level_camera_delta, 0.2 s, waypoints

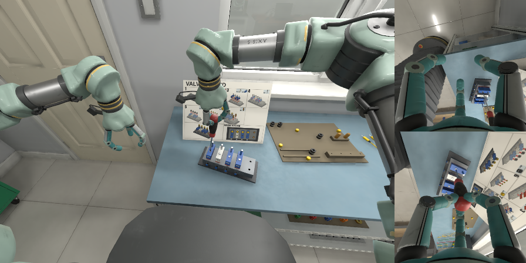R 55 359 404, 14 98 13, 42 -18 89, 14, tips 0 -12 143, 13 9 144, -15 9 145. L -238 413 353, 0 100 1, -24 0 97, 63, tips 0 39 147, 34 -20 147, -34 -20 146. Base. Head 5 46. Camera 1393, 0 72 69, 100 0 0

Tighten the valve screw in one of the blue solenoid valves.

R499501502500532500486t500510495i476491485m525491484 L500500500i500500500m500500500 B500500500
